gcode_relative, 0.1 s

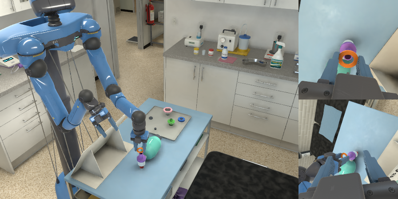R 537 -171 340, 57 6 -82, -65 -57 -50, 64. L 631 -41 165, 0 0 -100, -94 -35 0, 40. Base. Camera 1344 -976 1222, -48 70 -52, 83 55 -2

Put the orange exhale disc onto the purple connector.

T2 G91 G1 X0.9 Y-1.9 Z-2.0 A0.1 B0.1 C-0.2 S30.0
